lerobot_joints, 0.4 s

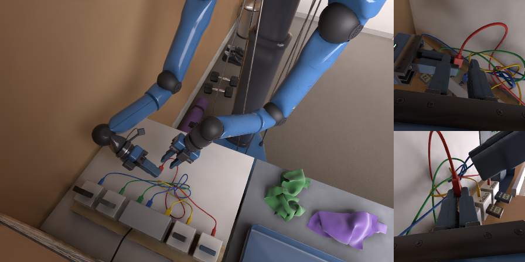R joints 9 29 66 55 -105 -5, 584 -119 864, -8 81 -57, -7 57 82, 9. L joints -30 12 105 12 -78 45, 534 -95 891, 43 -48 -76, -10 81 -57, 30. Torso joints 636. Base. Camera 841 174 1656, -51 -27 -82, -50 87 3
{"right_j1.pos": 9.2, "right_j2.pos": 29.3, "right_j3.pos": 65.7, "right_j4.pos": 54.9, "right_j5.pos": -105.2, "right_j6.pos": -5.3, "right_grip.pos": 9, "left_j1.pos": -29.5, "left_j2.pos": 11.9, "left_j3.pos": 104.6, "left_j4.pos": 12.4, "left_j5.pos": -78.0, "left_j6.pos": 45.1, "left_grip.pos": 32, "t1.pos": 635.8, "forward.pos": 0.0, "left.pos": 0.0, "turn_left.pos": 0.0}

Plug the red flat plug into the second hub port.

{"right_j1.pos": 9.2, "right_j2.pos": 29.4, "right_j3.pos": 65.6, "right_j4.pos": 54.9, "right_j5.pos": -105.2, "right_j6.pos": -5.3, "right_grip.pos": 0, "left_j1.pos": -30.2, "left_j2.pos": 12.8, "left_j3.pos": 100.9, "left_j4.pos": 11.8, "left_j5.pos": -75.1, "left_j6.pos": 45.6, "left_grip.pos": 28, "t1.pos": 635.8, "forward.pos": -0.1, "left.pos": 0.0, "turn_left.pos": 0.0}
